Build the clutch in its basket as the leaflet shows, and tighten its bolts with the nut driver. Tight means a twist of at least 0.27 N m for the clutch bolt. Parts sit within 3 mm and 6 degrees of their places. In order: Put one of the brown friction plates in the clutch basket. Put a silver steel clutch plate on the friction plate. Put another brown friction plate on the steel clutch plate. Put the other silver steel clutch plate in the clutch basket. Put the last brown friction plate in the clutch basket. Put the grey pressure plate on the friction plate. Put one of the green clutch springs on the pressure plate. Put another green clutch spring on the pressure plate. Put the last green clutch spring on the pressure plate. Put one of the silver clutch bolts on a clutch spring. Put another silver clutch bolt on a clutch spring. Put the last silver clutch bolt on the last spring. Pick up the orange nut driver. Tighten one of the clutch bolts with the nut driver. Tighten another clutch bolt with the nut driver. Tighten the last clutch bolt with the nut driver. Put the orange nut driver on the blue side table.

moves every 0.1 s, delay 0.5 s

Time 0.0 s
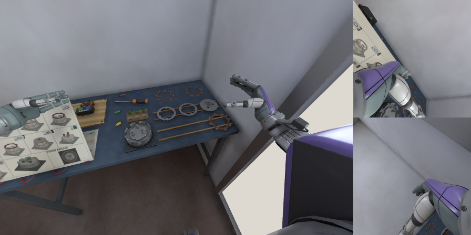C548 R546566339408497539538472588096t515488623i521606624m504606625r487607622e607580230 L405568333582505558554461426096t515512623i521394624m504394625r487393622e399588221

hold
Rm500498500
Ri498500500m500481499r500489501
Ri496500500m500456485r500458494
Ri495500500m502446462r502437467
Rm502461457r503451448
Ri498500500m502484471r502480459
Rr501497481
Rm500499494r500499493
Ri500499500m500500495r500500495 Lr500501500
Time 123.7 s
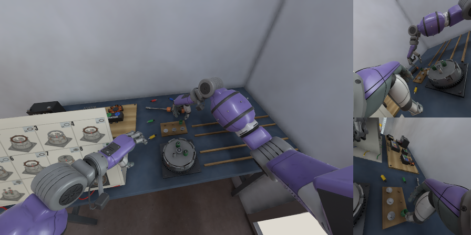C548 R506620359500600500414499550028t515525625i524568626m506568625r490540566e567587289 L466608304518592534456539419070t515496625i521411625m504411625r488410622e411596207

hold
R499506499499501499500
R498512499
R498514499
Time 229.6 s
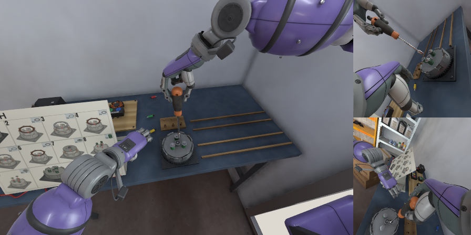C548 R501564327503600494400504508024t516528624i525567625m506567625r490543556e591516302 L467612311492591541442529424070t515496625i521411625m504411625r488410622e416600216

R500500496497463499500
R500500497498469499500t504537483m499482492
R500500498498476499500
R500499498499483500500
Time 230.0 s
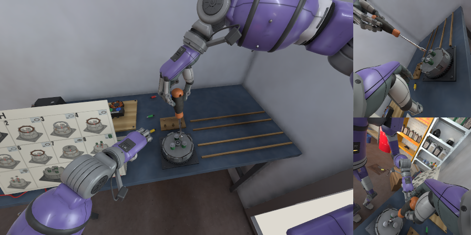C548 R502563324508599493413503450024t516528624i525567625m506567625r490543556e579520309 L467612311492591541442529424070t515496625i521411625m504411625r488410622e416600216

R500499499499492500500t504538482i497479492m501482492
hold
R500500500500500499500
hold
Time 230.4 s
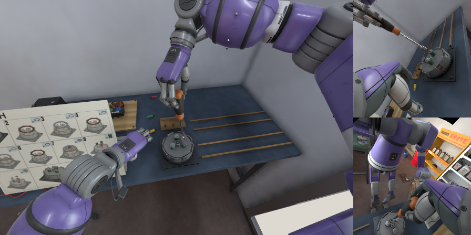C548 R502563323511599494447501415024t516528624i524567625m505566625r490543556e567521313 L467612311492591541442529424070t515496625i521411625m504411625r488410622e417600216

hold
hold
hold
R499505500
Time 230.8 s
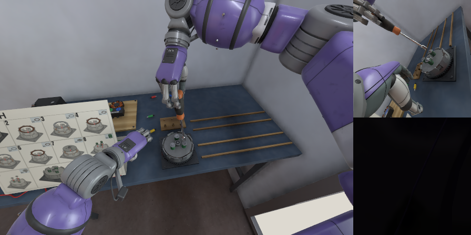C548 R502563323512599493457499410024t516528624i524567625m506567625r490543556e565521314 L467612311492591541442529424070t515496625i521411625m504411625r488410622e416600216

R498510500
R498512500e500503500
R499509500500501500500e501502500
R500504500501507500500e508499498
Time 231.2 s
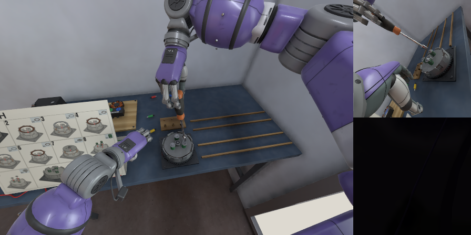C548 R502563323513599494457500410024t516528624i525567625m506567625r490543556e565521314 L467612311492591541442529424070t515496625i521411625m504411625r488410622e416600216

R501502500502516500500e516498496
R502501500504526499500
R502501500505534498500
R502501500505541498500
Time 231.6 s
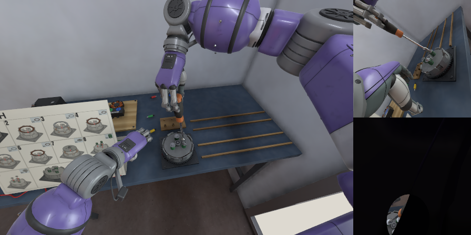C548 R501567323513599494456500410024t516528624i525567625m506567625r490543556e565523314 L467612311492591541442529424070t515496625i521411625m504411625r488410622e416600216

R502501500505544498500e536491483
R502501500505543498500
R501500500506544499500
R501500499506542499500e523484483
